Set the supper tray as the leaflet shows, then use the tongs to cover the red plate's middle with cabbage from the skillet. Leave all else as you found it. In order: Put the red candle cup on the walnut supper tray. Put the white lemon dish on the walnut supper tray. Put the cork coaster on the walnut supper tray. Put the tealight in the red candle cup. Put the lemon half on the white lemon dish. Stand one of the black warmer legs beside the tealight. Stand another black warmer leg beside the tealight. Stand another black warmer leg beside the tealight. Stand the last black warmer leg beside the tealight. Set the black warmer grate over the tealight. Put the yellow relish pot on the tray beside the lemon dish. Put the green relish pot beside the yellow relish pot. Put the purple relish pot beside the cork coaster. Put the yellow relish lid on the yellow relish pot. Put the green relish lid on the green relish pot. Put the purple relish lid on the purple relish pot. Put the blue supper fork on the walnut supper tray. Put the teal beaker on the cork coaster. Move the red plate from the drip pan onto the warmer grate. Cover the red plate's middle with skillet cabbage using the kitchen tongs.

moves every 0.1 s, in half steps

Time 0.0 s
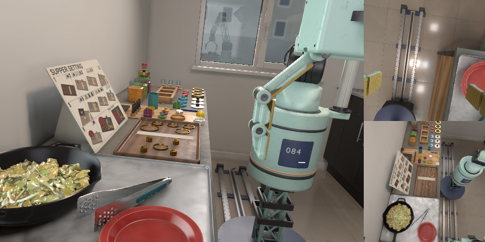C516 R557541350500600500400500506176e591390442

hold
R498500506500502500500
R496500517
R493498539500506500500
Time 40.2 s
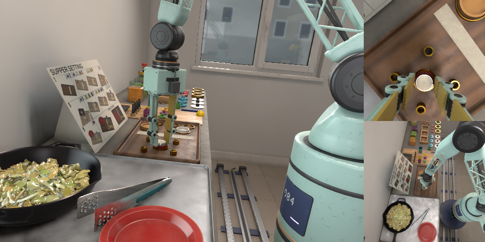C516 R488584480500600500576500565045e521387465

R500488500
R502478501
R503466509
R508458523
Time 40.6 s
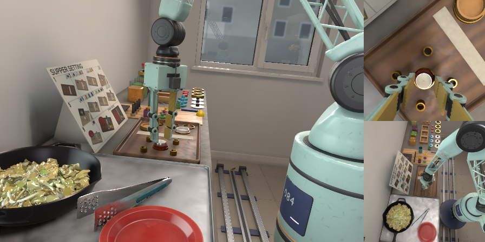C516 R489579481500600500576500565045e525383464

R518462551
R527474577500500500508
R532488598
R536494603
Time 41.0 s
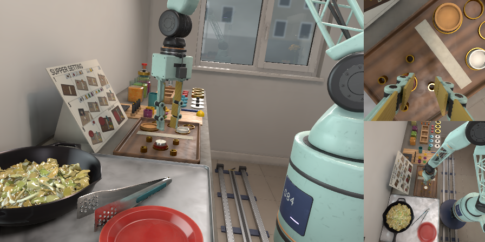C516 R494573495499600499576501565053e534380471

R538498604
R539500605
R538500607
R537502605
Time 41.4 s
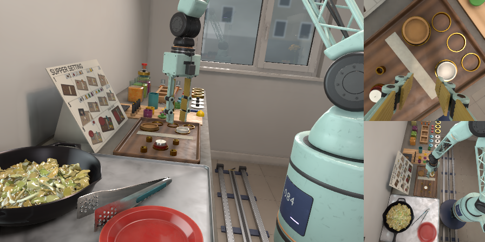C516 R502573517499600498576502565053e541382485

R537502605
R539502605
R539502605
R539502605
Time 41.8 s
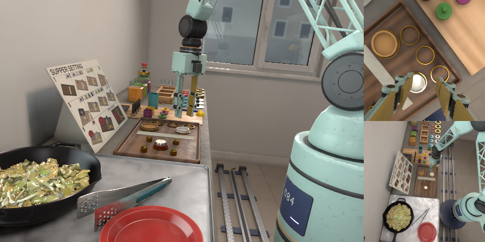C516 R509573539499600498576502565053e548385498

R537502608
R538502607
R537502605
R537504605
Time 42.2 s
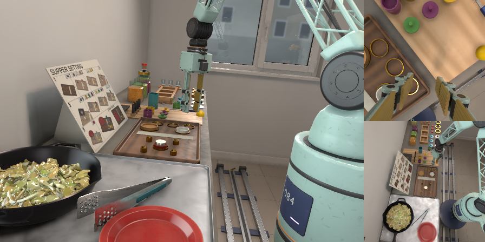C516 R517573562499600498576502565053e554390509

R537504605
R538502607
R537504605
R536506603
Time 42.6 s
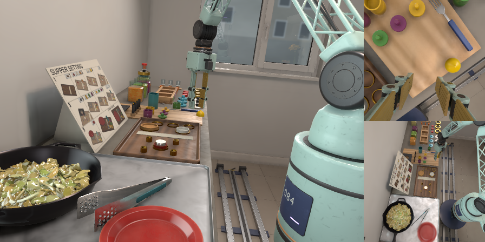C516 R525573584500600498576502565053e560396521

R532510590
R527514577
R518520549
R508520527
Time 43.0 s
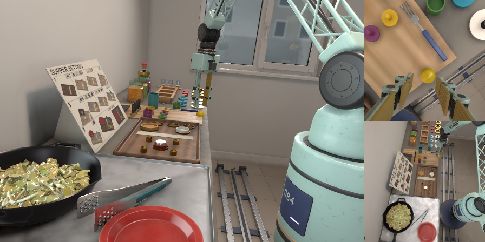C516 R531575600500600498576502565053e563402530

hold
hold
R500500500
hold
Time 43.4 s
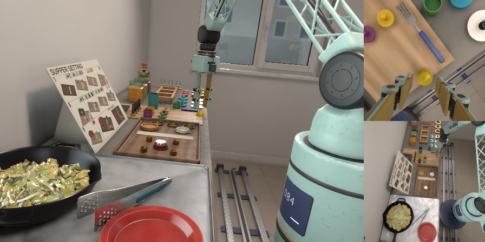C516 R531577601500600500576500565053e563403531

hold
hold
R501506498
R501514498
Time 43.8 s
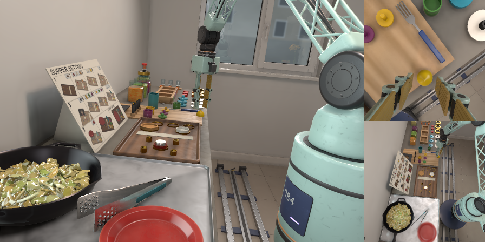C516 R531578601500600500576500565053e563403531

R503526499
R502532501
R500528500
R501520498
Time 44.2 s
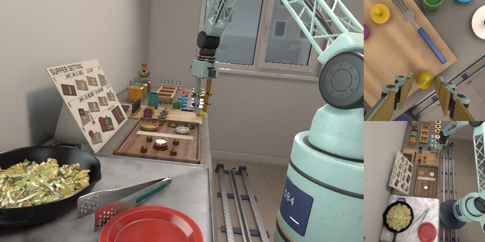C516 R531584601500600500576500565053e562407534

R501510498
hold
hold
R500498500500500500480
hold
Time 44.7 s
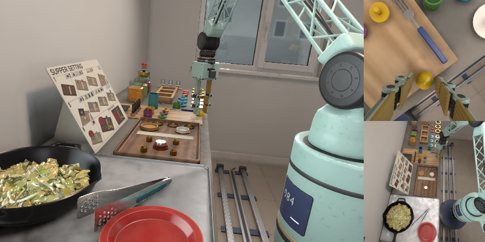C516 R532584601500600500576500565053e562407534

hold
hold
hold
hold
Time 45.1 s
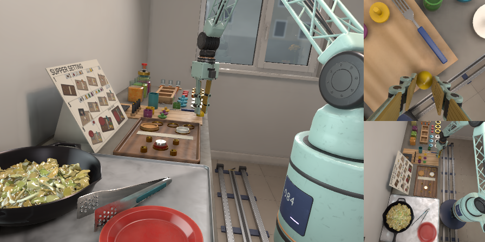C516 R532584601500600500576500565036e562407534

hold
R498490499500500500497
R498478496
R492462477
R484458453
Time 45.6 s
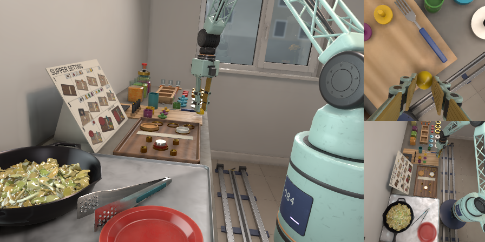C516 R531580599500600500576500565035e562404531

R475464424
R469476404
R465488396
R465496393
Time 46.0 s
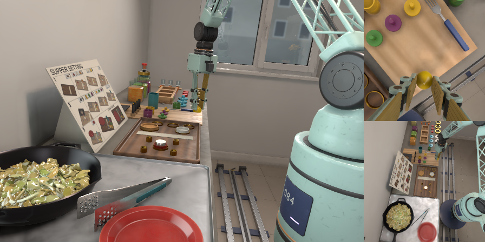C516 R525574580500600501576499565035e558394519

R465500393
R465500393
R465500393
R465500393
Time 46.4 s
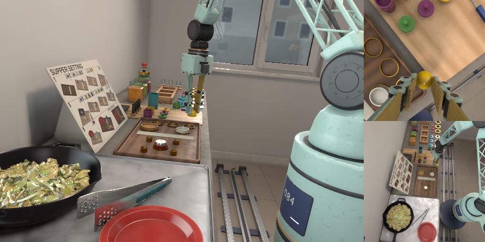C516 R517574558500600502576499565035e552389507

R466502391
R466504394
R467508407
R473512423
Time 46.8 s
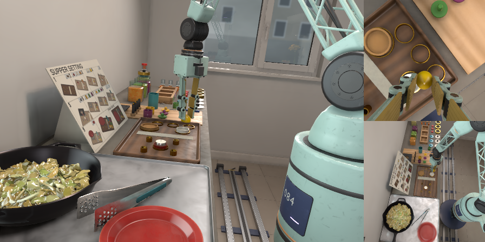C516 R510575536500600502576499565035e545385495

R484516450
R492516473
R497510491
hold
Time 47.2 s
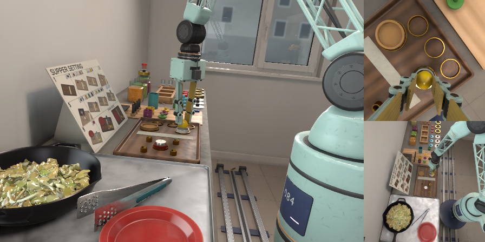C516 R508578528500600501576499565035e542386493

hold
hold
R502512501
R502522501
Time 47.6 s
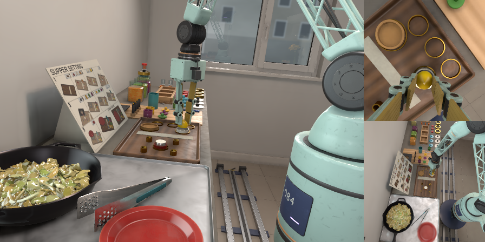C516 R508579528500600500576500565035e542386494

R500528500
R501524498
R501514498
R500504500500500500512
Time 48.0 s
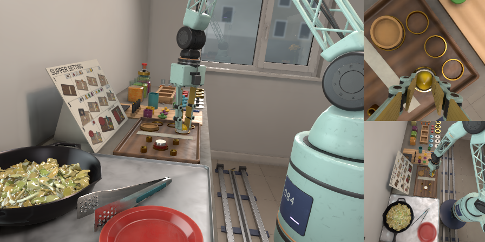C516 R508583528500600500576500565036e539389497

R500504500
hold
hold
R500500500
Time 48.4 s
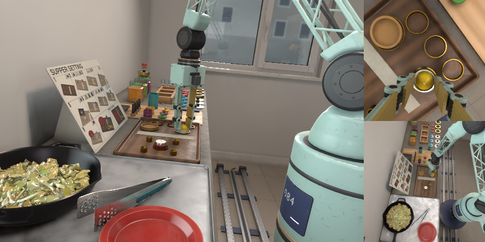C516 R508583528500600500576500565047e539389497

R500492500
R500478500
R498456503
R491438506
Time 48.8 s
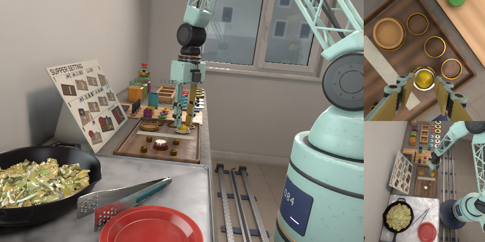C516 R508579528500600500576500565048e542386494

R471432521
R448440540500500500480
R430460556
R420476564
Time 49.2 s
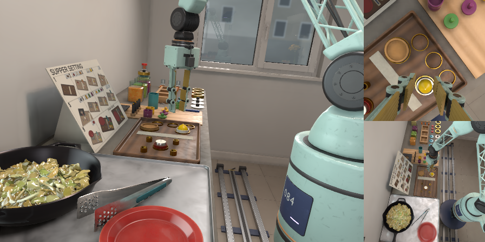C516 R499566536500600500576500565036e544383490

R413492566
R413500566
R413504566
R412504568
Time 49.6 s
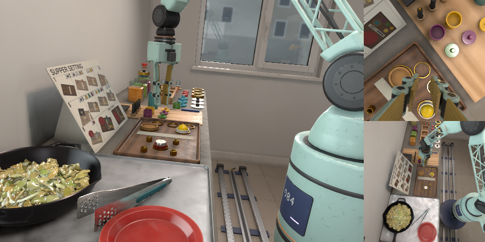C516 R481565549501600499576500565028e535391497

R412502568
R413502566
R413504566
R416508566
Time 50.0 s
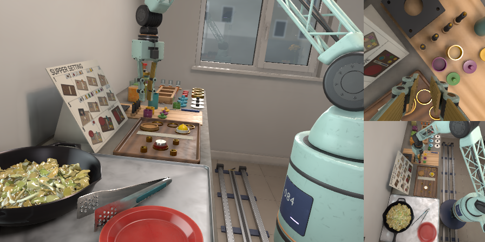C516 R462565563502600498576500565028e526403504

R426512558
R441516547
R460518530
R479518517
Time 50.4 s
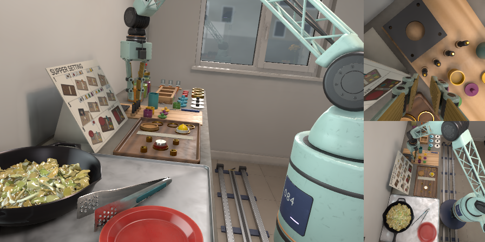C516 R449567573502600498576500565028e518413509

R493512507
hold
hold
hold
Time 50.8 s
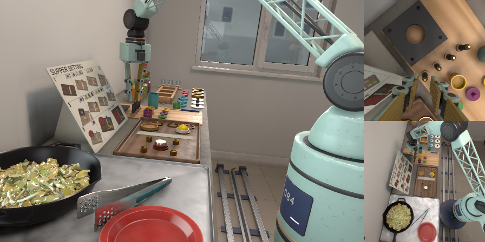C516 R448569574500600500576500565027e518414510

R500510500
R501522503
R501540503
R500548500
